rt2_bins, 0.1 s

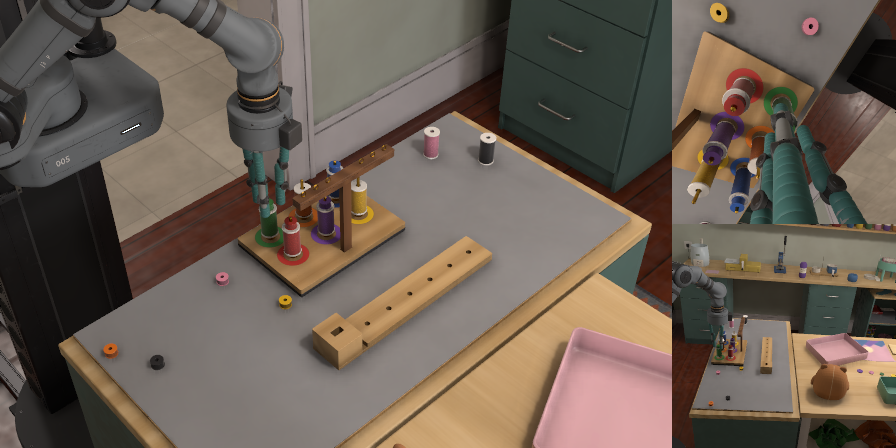R 395 207 112, 0 0 -100, -33 -94 0, 29. Camera 1376 -485 1136, -56 48 -67, 66 75 -2

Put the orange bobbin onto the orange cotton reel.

0 128 128 133 128 128 128 197
